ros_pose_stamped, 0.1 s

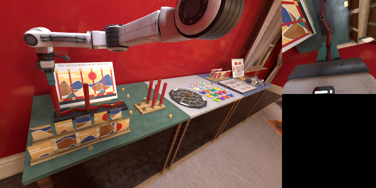R 879 343 237, 0 -1 -100, -100 7 0, 15. Base. Camera 110 303 570, 72 -51 -47, -52 -85 13
pose: {position: {x: 0.8794, y: 0.3434, z: 0.2372}, orientation: {x: 0.681, y: -0.733, z: 0.003, w: 0.001}}
gripper: {position: 0.0145}
base: {forward: 0.0000, left: 0.0000, turn_left: 0.000}

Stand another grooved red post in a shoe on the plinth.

pose: {position: {x: 0.8782, y: 0.3428, z: 0.2244}, orientation: {x: 0.678, y: -0.735, z: 0.003, w: 0.001}}
gripper: {position: 0.0000}
